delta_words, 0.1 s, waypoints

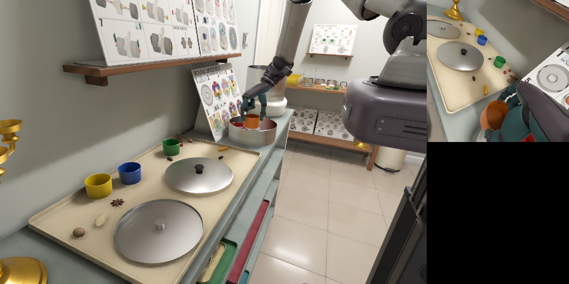R 162 277 889, 2 98 -17, -99 0 -15, 36, tips 15 12 124, 15 81 125, 6 45 62, -10 43 56, -22 41 51. Base. Camera 400, 2 40 92, 100 -4 0

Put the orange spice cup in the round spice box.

R right 30 down 2 away 30 ccw 1 close 15t501515498i501485498m500500500r500500500l501499501 B500500500
